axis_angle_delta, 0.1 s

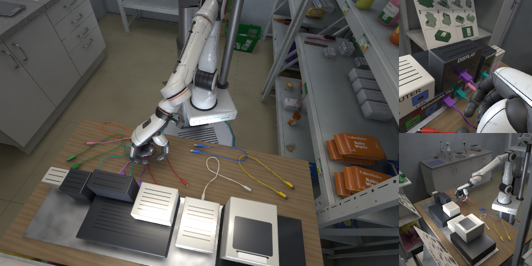R 499 -329 103, 37 4 -93, 5 -100 -2, 9, tips 24 45 155, 25 88 156, 9 62 105, -14 57 94, -30 56 85. Base. Camera 866 -269 810, -54 18 -82, 23 97 5

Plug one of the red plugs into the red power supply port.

position: 0.3 2.3 -0.8; rotation: 0.00 -0.07 1.00 8.5; gripper: 0.9; thumb: -0.1 0.0 0.0; index: 0.0 0.0 0.0; middle: 0.0 0.0 0.0; ring: 0.0 0.0 -0.1; little: 0.0 0.0 0.0
base: 0.0 0.0 0.0
